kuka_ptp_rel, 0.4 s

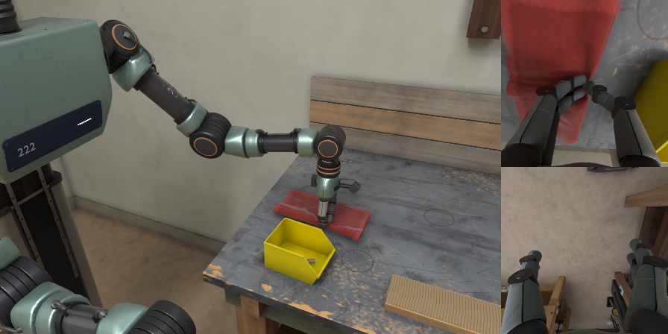R joints 25 0 83 0 -108 -90, 544 -238 828, 0 0 -100, 0 100 0, 126, tips 0 -75 146, 12 74 147, -12 74 147. L joints 31 19 65 16 -98 86, 568 393 810, 0 0 -100, 7 -100 0, 0, tips 0 9 146, 12 -5 147, -12 -6 148. Torso joints 725. Camera 800 -453 1478, -41 76 -50, 89 45 -4

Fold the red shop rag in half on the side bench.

L: GRIP(18.8)
L: SET_thumb({thumb_x 0.0, thumb_y 32.0, thumb_z 6.9})
L: SET_index({index_x 0.0, index_y -29.9, index_z 4.9})
L: SET_middle({middle_x 0.0, middle_y -31.6, middle_z 5.9})
